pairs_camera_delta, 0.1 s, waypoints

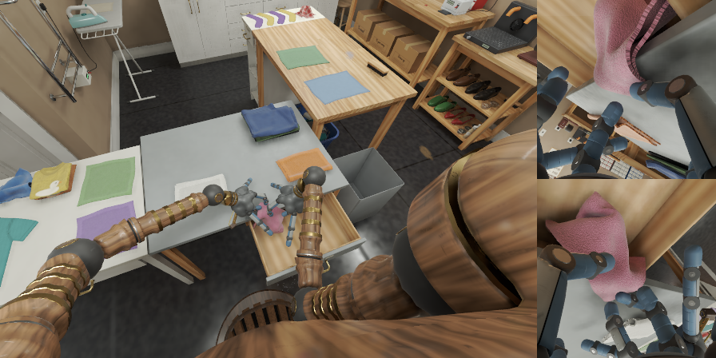R 44 156 997, -43 58 69, -88 -9 -47, 45, tips 0 -32 179, 146 0 157, 0 32 179, -146 0 157. L -31 123 1041, 62 22 75, -70 58 41, 19, tips 0 19 178, 144 0 159, 0 -20 179, -146 0 157. Base. Head -20 56. Camera 1764, 0 -56 -83

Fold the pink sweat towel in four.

R: position x=+3 y=-1 z=+2 rotation rx=+0.1 ry=+0.1 rz=+0.2 grip=+1 thumb thumb_x=+0 thumb_y=-1 thumb_z=+0 index index_x=+0 index_y=+0 index_z=+0 middle middle_x=+0 middle_y=+0 middle_z=+0 ring ring_x=+1 ring_y=+0 ring_z=+1 | L: position x=+0 y=+3 z=+4 rotation rx=-0.3 ry=+0.2 rz=-0.2 grip=+14 thumb thumb_x=+0 thumb_y=+14 thumb_z=+6 index index_x=+2 index_y=+0 index_z=-1 middle middle_x=+0 middle_y=+0 middle_z=+0 ring ring_x=-1 ring_y=+0 ring_z=+0 | base forward=+0 left=+0 turn_left=+0.0 | head pan=+0.1 tilt=+0.0
